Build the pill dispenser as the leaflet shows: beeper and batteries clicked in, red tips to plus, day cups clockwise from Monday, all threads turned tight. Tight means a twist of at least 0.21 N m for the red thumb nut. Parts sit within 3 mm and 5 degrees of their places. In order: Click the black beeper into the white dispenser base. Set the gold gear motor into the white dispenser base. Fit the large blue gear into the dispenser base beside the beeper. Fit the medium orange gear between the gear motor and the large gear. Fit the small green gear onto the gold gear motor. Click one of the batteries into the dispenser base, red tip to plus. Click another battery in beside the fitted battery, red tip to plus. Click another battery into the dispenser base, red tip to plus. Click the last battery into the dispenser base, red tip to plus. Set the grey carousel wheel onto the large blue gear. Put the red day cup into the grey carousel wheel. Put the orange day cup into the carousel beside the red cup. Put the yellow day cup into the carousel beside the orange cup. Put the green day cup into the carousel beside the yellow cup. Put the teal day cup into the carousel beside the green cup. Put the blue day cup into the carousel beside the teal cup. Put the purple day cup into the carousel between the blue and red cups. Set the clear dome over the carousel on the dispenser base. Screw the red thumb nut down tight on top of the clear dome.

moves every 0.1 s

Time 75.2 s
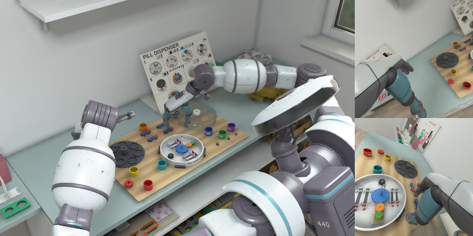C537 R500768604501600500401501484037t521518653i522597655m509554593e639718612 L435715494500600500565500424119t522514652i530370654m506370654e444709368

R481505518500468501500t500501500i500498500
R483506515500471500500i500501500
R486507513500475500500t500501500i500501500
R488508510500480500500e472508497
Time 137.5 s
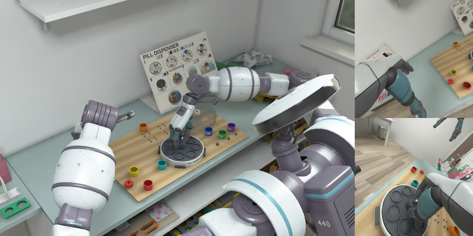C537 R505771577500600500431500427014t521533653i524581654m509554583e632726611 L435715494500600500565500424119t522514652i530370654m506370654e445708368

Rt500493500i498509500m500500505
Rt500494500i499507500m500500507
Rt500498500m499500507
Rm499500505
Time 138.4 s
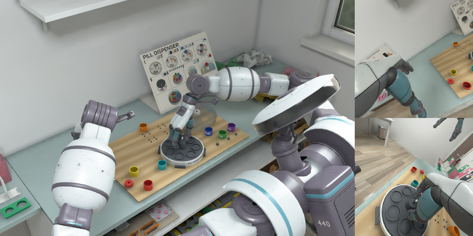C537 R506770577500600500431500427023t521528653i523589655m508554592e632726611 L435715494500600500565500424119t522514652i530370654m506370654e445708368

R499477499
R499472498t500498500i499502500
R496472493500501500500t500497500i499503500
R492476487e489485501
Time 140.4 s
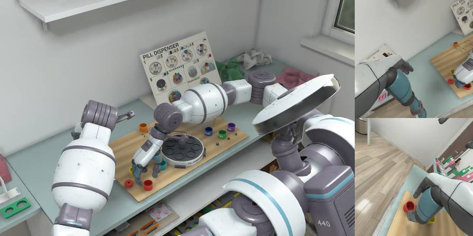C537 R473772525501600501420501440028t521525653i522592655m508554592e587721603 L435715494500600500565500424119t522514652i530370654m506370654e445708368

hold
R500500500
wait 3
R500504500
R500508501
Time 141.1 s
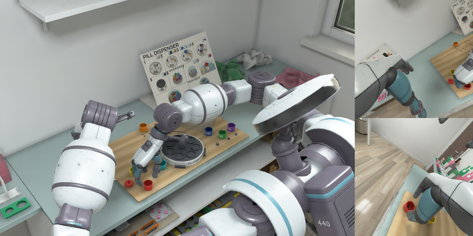C537 R473772525501600501420501440028t521525653i522592655m508554592e587721603 L435715494500600500565500424119t522514652i530370654m506370654e445708368

R500511501
R500510501
R500509500
R500507500t500502500i500498500
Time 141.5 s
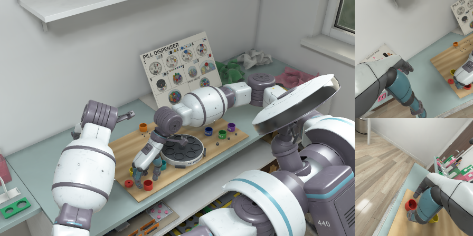C537 R473776525501600501420501440028t521525653i522592655m508554592e587724603 L435715494500600500565500424119t522514652i530370654m506370654e445708368

R500505500t500505500i500495500
R500503500
R500502500t500504500i501495500
Rt500503500i501495500
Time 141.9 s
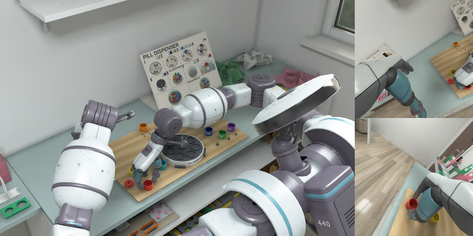C537 R473778525501600501420502440021t521529653i522587655m508554592e587725603 L435715494500600500565500424119t522514652i530370654m506370654e445708368

Rt500503500i501495500
Rt500503500i500495500
Rt500499500i500499500
Rt500503499i500496499m500500499
Rt501507498i501493498m500500496
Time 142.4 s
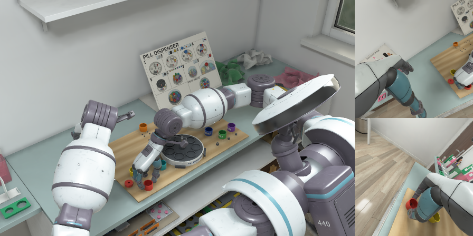C537 R473778525501600501420501440018t521530653i523583655m508554592e587725603 L435715494500600500565500424119t522514652i530370654m506370654e445708368

R500497500t501509498i501491498e501495501
R501493500i501492498m500500496
R505486504t500509499i501492498m500500496
R512482511m500500496
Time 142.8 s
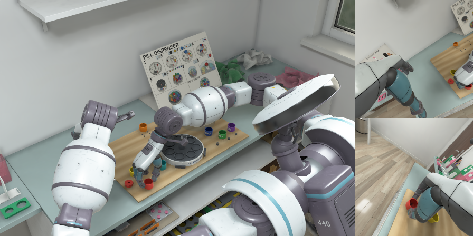C537 R474775525501600501420502440016t522532653i523582654m508554587e588723604 L435715494500600500565500424119t522514652i530370654m506370654e445708368

R521480521m500500496
R531483530m500500496e539490513
R538485538e551491515
R545487543t501508498m500500496e559494514
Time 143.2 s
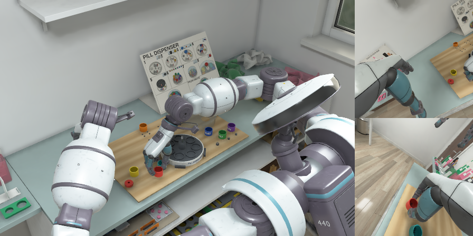C537 R485768536500600501420501440016t521532653i523582654m508554582e603719608 L435715494500600501565500424119t522514652i530370654m506370654e445708368

R547490546e561498511
R548494546e563499508
R544497543m500502499e557500504
R539500538e549501501
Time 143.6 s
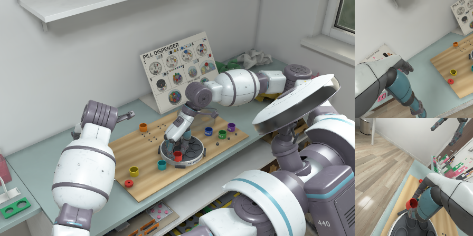C537 R503765554500600501420500440016t521532653i523582654m508555579e628719612 L435715494500600501565500424119t522514652i530370654m506370654e445708368

R532503531e539503499
R526506525e531503498
R517508517e523502499
R509509510
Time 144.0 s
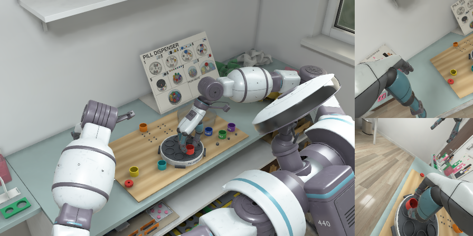C537 R514766564500600500420500440017t521532653i523582654m508556579e642720611 L435715494500600501565500424119t522514652i530370654m506370654e445708368

R504508504
hold
hold
hold
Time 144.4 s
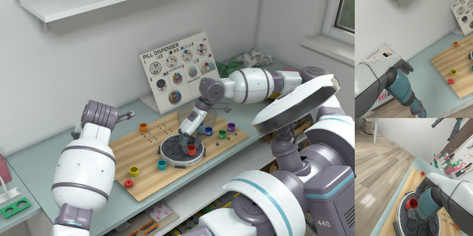C537 R515768565501600501420501440017t521532653i523582654m508556579e643721611 L435715494500600500565500424119t522514652i530370654m506370654e445708368

hold
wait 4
R500500501
R499502502
R500504501
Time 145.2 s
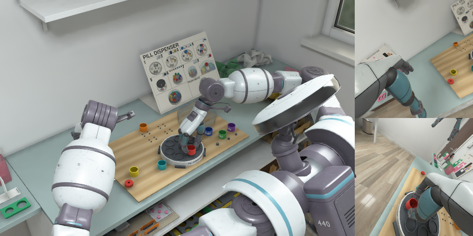C537 R515769566501600501420501440017t521532653i523582654m508556579e643721611 L435715494500600500565500424119t522514652i530370654m506370654e445708368

R500505500
R500505500
R500504500
R500504500
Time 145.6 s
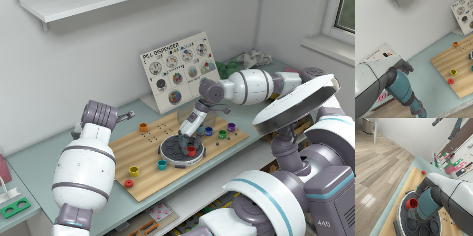C537 R515770566501600501420501440017t521532653i523582654m508556579e643722611 L435715494500600500565500424119t522514652i530370654m506370654e445708368

R500503500
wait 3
Rt501504499i501496499
Rt499500500i500499500
Rt500499500i500501500
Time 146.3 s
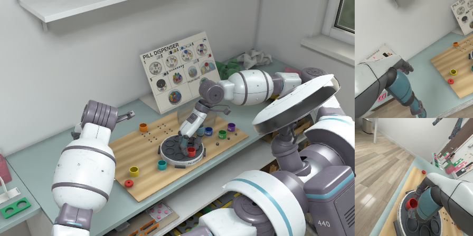C537 R515771566501600501420501440018t521531653i523583655m508556579e643722611 L435715494500600500565500424119t522514652i530370654m506370654e445708368

hold
Rt500499500i500501500
Rt500499500i500501500
Rt500497500i499503500
hold
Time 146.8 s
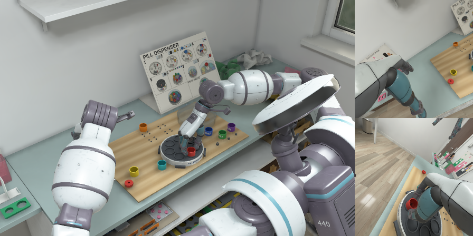C537 R515771566501600501420501440021t521529653i523585655m508556579e643722611 L435715494500600500565500424119t522514652i530370654m506370654e445708368

Rt500499500m500499504
Ri500501500m500498508
Ri500501500m500498509
Rm500499509
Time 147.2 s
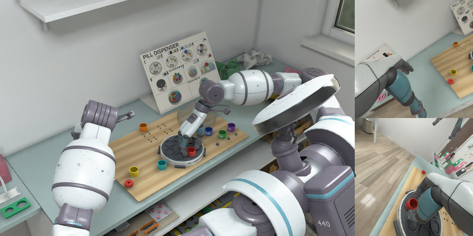C537 R515771566501600501420501440022t521528653i522588655m508554586e643722611 L435715494500600500565500424119t522514652i530370654m506370654e445708368

hold
hold
R500494499m500501502
R499487500
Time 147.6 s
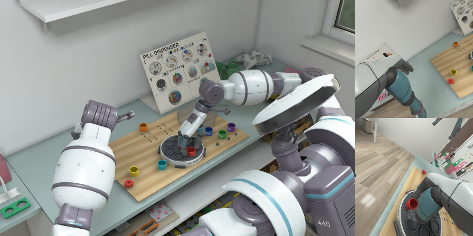C537 R515771566501600501420501440023t521528653i522588655m508554592e643722611 L435715494500600500565500424119t522514652i530370654m506370654e445708368

R497479502
R493476506t501498500i500502500
R485478514500499500500t500496500i499504500e484489501
R475482523500498500500e478491502
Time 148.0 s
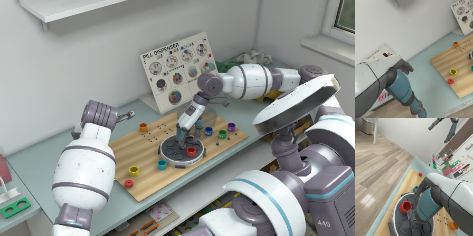C537 R512762568501600501420501439025t521526653i522590655m508555593e640719612 L435715494500600500565500424119t522514652i530370654m506370654e445708368

R465488532500496500500t500498500e466496501
R459494538500496500500e459501500
R454498542500496500500e455501499
R453502544500496500500e452503497
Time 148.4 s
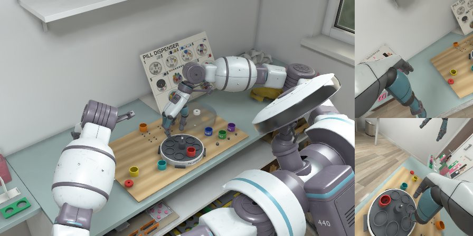C537 R497758583501600500424500435028t521525653i522592655m508555593e625718612 L435715494500600500565500424119t522514652i530370654m506370654e445708368

R452505544501495500500e449503495
R452507544501495500500e447504491
R454511542501496500500e447504489
R457512540501497501500e449503487
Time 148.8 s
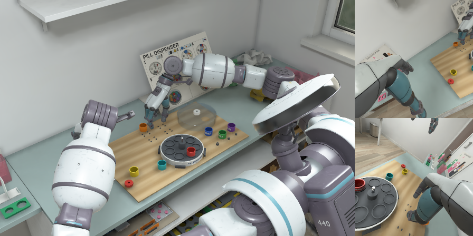C537 R478760600501600499428500430028t521525653i522592655m508555593e603720609 L435715494500600500565500424119t522514652i530370654m506370654e445708368

R463515535502497501500e453502487
R468515530502497501500
R475516523502498500500
R482516517
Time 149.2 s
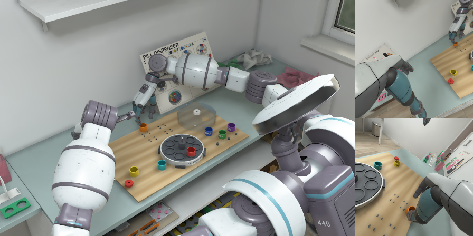C537 R465766612500600500431500427028t521525653i522592655m508555593e586721603 L435715494500600500565500424119t522514652i530370654m506370654e445708368

R490514510501499500500
R496511504
R499506501
R500503500
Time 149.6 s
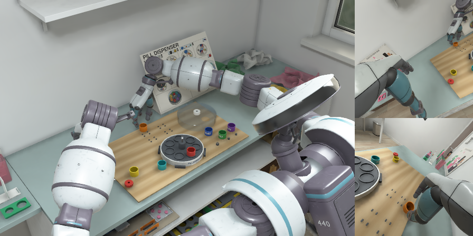C537 R462770615501600500432500427028t521525653i522592655m508555593e581723601 L435715494500600500565500424119t522514652i530370654m506370654e445708368

hold
hold
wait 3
R501504501
R501508502501500500500
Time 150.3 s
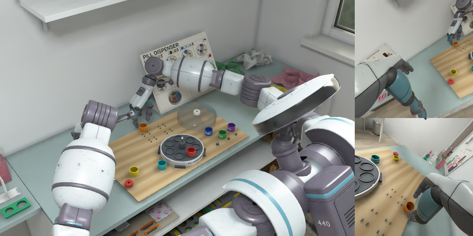C537 R462771615500600501432501427028t521525653i522592655m508555593e581723601 L435715494500600500565500424119t522514652i530370654m506370654e445708368

R501510501
R500510500
R500509500
R500508500t500502500i500498500
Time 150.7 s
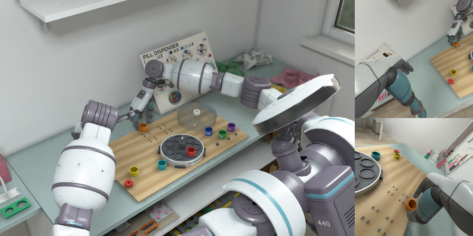C537 R463775615500600501432501427028t521525653i522592655m508555593e582725601 L435715494500600500565500424119t522514652i530370654m506370654e445708368

R500505500t500505500i500495500
R500504500
Rt500504500i501494500
Rt500503500i501494500
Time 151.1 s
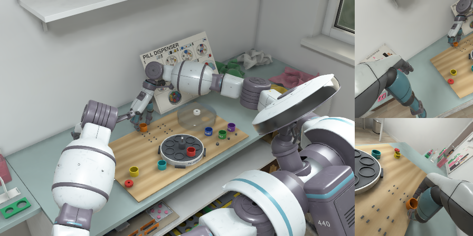C537 R463776616500600501432501427021t521529653i522587655m508555593e582726601 L435715494500600500565500424119t522514652i530370654m506370654e445708368

Rt500503500i501495500
Rt500503500i500495500
Rt500501500i500498500
Rt500504499i500495499m500500498
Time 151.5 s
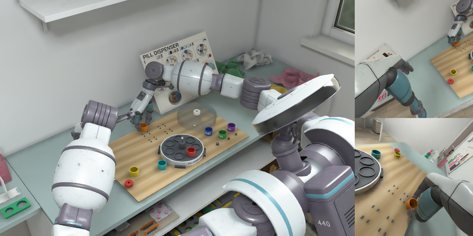C537 R463776616500600501432501427018t521530653i523583655m508555593e582726601 L435715494500600500565500424119t522514652i530370654m506370654e445708368

Rt501508498i501491497m500499496
R500498500t501509498
R500493499t501510498i502490498m500500496e501493501
R502486497i501491498m500500496
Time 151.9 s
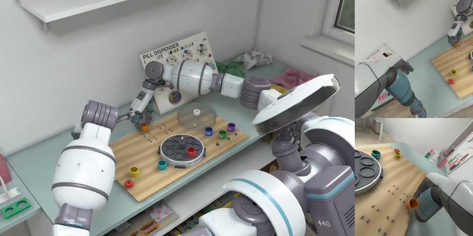C537 R463775615500600501432501427016t522531653i523582654m509554588e582726601 L435715494500600500565500424119t522514652i530370654m506370654e445708368

R505478493m500500496
R511474486500499500500m500500496
R517470478500498500500
R524470469500498500500m500500496e531488513
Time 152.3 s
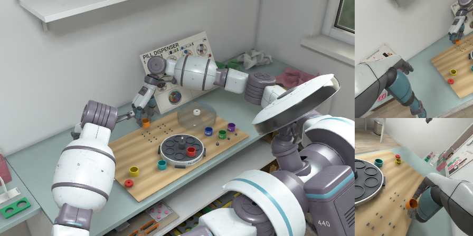C537 R466766610500600502433502426016t522531653i523582655m509554583e588722604 L435715494500600501565500424119t522514652i530370654m506370654e445708368

R530472461499497500500e537489513
R535476455499497500500m500500497e539490513
R538481452499497500500m500501498e539495511
R539486451499496499500e537497509
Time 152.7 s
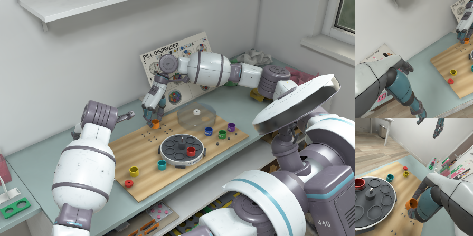C537 R479756593500600502436502423017t522531653i523582655m509555580e603718609 L435715494501600501565500424119t522514652i530370654m506370654e445708368

R539491450498496499500e535499507
R538498450498496499500e531503505
R536505453498497500500e529505504
R532513459499497500500e523508502
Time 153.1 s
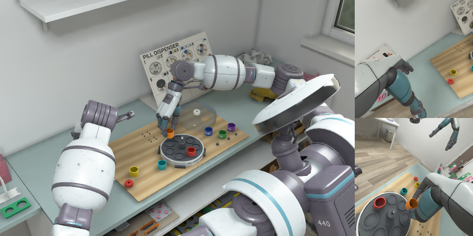C537 R494755573500600502440502420017t522531653i523582655m509555579e616718611 L435715494500600501565500424119t522514652i530370654m506370654e445708368

R526520467499497499500e518511501
R518523476e512512500
R511526486e509512500
R505522493e506510500
